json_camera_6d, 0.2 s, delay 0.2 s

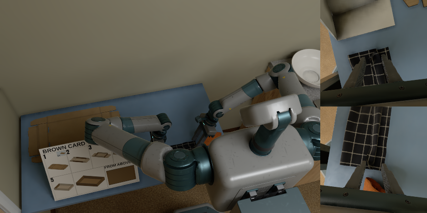R 194 195 1722, -33 70 63, -24 -71 66, 44. L -49 257 1670, -23 70 67, -19 -71 68, 44. Base. Camera 1550, 4 -57 -82
{"right": {"position": [0.194, 0.195, 1.722], "rotation": [-0.911, -0.064, -0.407, -0.245, -0.710, 0.661], "gripper": 0.044}, "left": {"position": [-0.049, 0.257, 1.670], "rotation": [-0.954, -0.035, -0.297, -0.186, -0.709, 0.680], "gripper": 0.044}, "base": [0.000, 0.000, 0.000]}

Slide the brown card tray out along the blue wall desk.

{"right": {"position": [0.194, 0.197, 1.722], "rotation": [-0.915, -0.034, -0.402, -0.250, -0.733, 0.633], "gripper": 0.054}, "left": {"position": [-0.049, 0.258, 1.671], "rotation": [-0.951, -0.030, -0.307, -0.187, -0.735, 0.652], "gripper": 0.056}, "base": [0.000, 0.000, 0.000]}
